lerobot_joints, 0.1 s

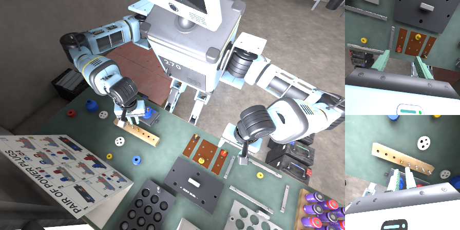R joints 120 21 -91 103 95 -90 45, 451 -44 121, -1 0 -100, 60 -80 -1, 16. L joints 124 78 -84 126 -79 100 -130, 377 361 174, -1 -1 -100, 1 -100 1, 68. Torso joints 418. Base. Camera 686 270 754, -47 -25 -85, -51 86 3
{"right_j1.pos": 120.1, "right_j2.pos": 21.2, "right_j3.pos": -90.6, "right_j4.pos": 103.2, "right_j5.pos": 95.2, "right_j6.pos": -90.2, "right_j7.pos": 45.1, "right_grip.pos": 15, "left_j1.pos": 124.5, "left_j2.pos": 77.6, "left_j3.pos": -84.2, "left_j4.pos": 125.7, "left_j5.pos": -79.1, "left_j6.pos": 100.5, "left_j7.pos": -130.4, "left_grip.pos": 62, "t1.pos": 418.3, "forward.pos": 0.0, "left.pos": 0.0, "turn_left.pos": 0.0}

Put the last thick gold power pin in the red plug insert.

{"right_j1.pos": 117.9, "right_j2.pos": 19.8, "right_j3.pos": -91.9, "right_j4.pos": 101.5, "right_j5.pos": 92.3, "right_j6.pos": -88.3, "right_j7.pos": 44.7, "right_grip.pos": 15, "left_j1.pos": 124.5, "left_j2.pos": 77.6, "left_j3.pos": -84.2, "left_j4.pos": 125.7, "left_j5.pos": -79.0, "left_j6.pos": 100.4, "left_j7.pos": -130.4, "left_grip.pos": 62, "t1.pos": 418.2, "forward.pos": -0.1, "left.pos": 0.1, "turn_left.pos": 0.0}
